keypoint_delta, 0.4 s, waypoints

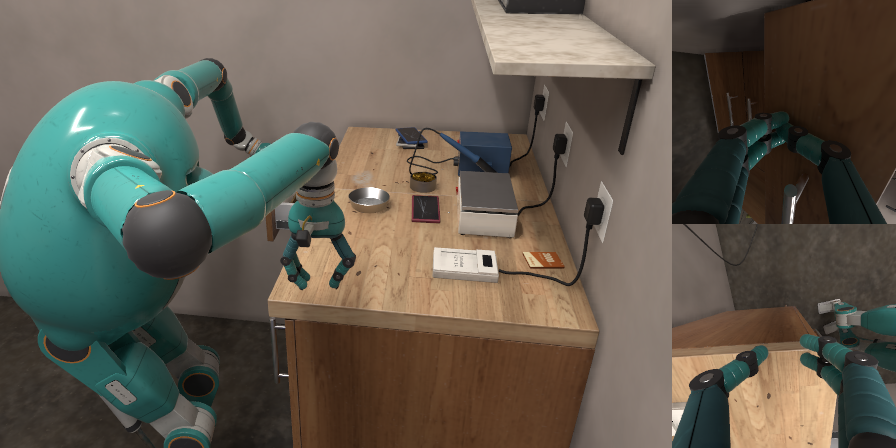R -35 530 792, 1 100 -1, -98 1 19, 35, tips 0 -26 145, 12 25 146, -12 26 146. L -148 751 1754, 82 55 -13, 54 -83 -9, 0, tips 0 0 142, 12 -3 146, -12 -3 146. Base. Camera 757, -1 47 88, 100 1 0

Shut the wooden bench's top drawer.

R500500500496500500505500498t500500500i500500500m500500500 L598500484501500499501500499t500500501i500503499m500502499
